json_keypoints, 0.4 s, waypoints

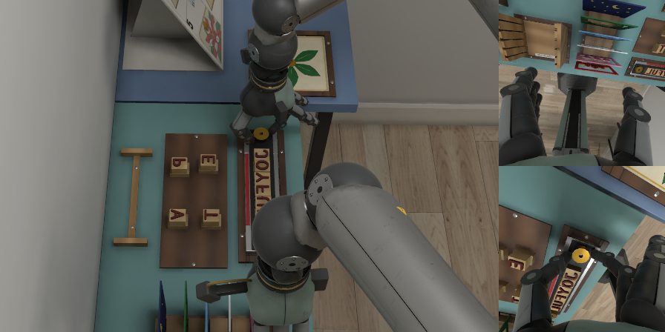R 441 -474 34, 1 0 -100, -92 -38 -1, 29, tips 0 -25 145, 23 98 133, 0 21 146, -23 95 136. L 485 -28 250, 0 0 -100, 0 -100 0, 126, tips 0 76 145, 23 -74 147, 0 -74 147, -23 -74 147. Base. Camera 597 361 1214, -9 -54 -84, -99 9 5
{"right": {"points": [439.7, -474.0, 154.4, 463.4, -464.9, 34.5, 417.9, -483.7, 34.2], "thumb": [0.0, -25.5, 144.7], "index": [23.0, 98.0, 133.2], "middle": [0.0, 21.5, 145.8], "ring": [-23.0, 94.6, 136.0]}, "left": {"points": [485.1, -28.3, 370.2, 484.7, -101.1, 250.1, 484.8, 45.0, 250.4], "thumb": [0.0, 75.7, 144.9], "index": [23.0, -74.1, 146.5], "middle": [0.0, -74.1, 146.5], "ring": [-23.0, -74.1, 146.5]}, "base": [0.0, 0.0, 0.000]}

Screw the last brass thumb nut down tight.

{"right": {"points": [440.2, -473.9, 154.8, 455.4, -459.3, 34.8, 427.2, -489.4, 34.7], "thumb": [0.0, -20.5, 144.7], "index": [23.0, 103.1, 128.9], "middle": [0.0, 18.5, 146.9], "ring": [-23.0, 102.8, 128.6]}, "left": {"points": [485.1, -28.1, 370.6, 484.7, -100.9, 250.4, 484.7, 45.2, 250.7]}}
